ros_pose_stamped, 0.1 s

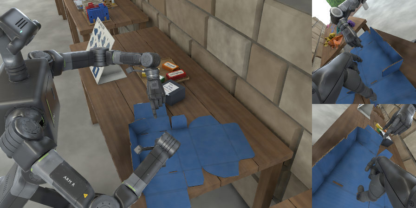R 455 -121 65, 0 4 -100, 8 100 4, 29, tips 16 17 112, 16 78 113, 6 44 73, -10 40 66, -21 39 59. L 475 114 144, -1 -1 -100, 5 100 -1, 70, tips 16 11 124, 15 -105 124, 6 -44 74, -10 -40 66, -21 -39 60. Base. Camera 322 -920 973, 13 78 -61, 98 -20 -6
right_pose: {position: {x: 0.4550, y: -0.1211, z: 0.0651}, orientation: {x: -0.043, y: -0.999, z: -0.022, w: 0.001}}
right_gripper: {position: 0.0286}
right_thumb: {thumb_x: 0.0159, thumb_y: 0.0172, thumb_z: 0.1117}
right_index: {index_x: 0.0157, index_y: 0.0778, index_z: 0.1127}
right_middle: {middle_x: 0.0060, middle_y: 0.0438, middle_z: 0.0734}
right_ring: {ring_x: -0.0097, ring_y: 0.0399, ring_z: 0.0657}
right_little: {little_x: -0.0212, little_y: 0.0390, little_z: 0.0591}
left_pose: {position: {x: 0.4746, y: 0.1143, z: 0.1442}, orientation: {x: -0.025, y: -1.000, z: 0.006, w: 0.002}}
left_gripper: {position: 0.0703}
left_thumb: {thumb_x: 0.0165, thumb_y: 0.0109, thumb_z: 0.1235}
left_index: {index_x: 0.0149, index_y: -0.1052, index_z: 0.1236}
left_middle: {middle_x: 0.0060, middle_y: -0.0436, middle_z: 0.0741}
left_ring: {ring_x: -0.0099, ring_y: -0.0402, ring_z: 0.0660}
left_little: {little_x: -0.0214, little_y: -0.0392, little_z: 0.0596}
base: {forward: 0.0000, left: 0.0000, turn_left: 0.000}

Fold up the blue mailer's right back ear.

right_pose: {position: {x: 0.4976, y: -0.1586, z: 0.0663}, orientation: {x: -0.065, y: -0.997, z: -0.035, w: -0.004}}
right_gripper: {position: 0.0134}
right_thumb: {thumb_x: 0.0164, thumb_y: 0.0304, thumb_z: 0.1066}
right_index: {index_x: 0.0178, index_y: 0.0640, index_z: 0.1060}
right_middle: {middle_x: 0.0060, middle_y: 0.0438, middle_z: 0.0714}
right_ring: {ring_x: -0.0097, ring_y: 0.0400, ring_z: 0.0637}
right_little: {little_x: -0.0212, little_y: 0.0390, little_z: 0.0571}
left_pose: {position: {x: 0.4774, y: 0.0698, z: 0.1326}, orientation: {x: -0.028, y: -1.000, z: 0.002, w: 0.001}}
left_gripper: {position: 0.0718}
left_thumb: {thumb_x: 0.0147, thumb_y: 0.0126, thumb_z: 0.1230}
left_index: {index_x: 0.0149, index_y: -0.1046, index_z: 0.1236}
left_middle: {middle_x: 0.0060, middle_y: -0.0436, middle_z: 0.0740}
left_little: {little_x: -0.0211, little_y: -0.0392, little_z: 0.0597}
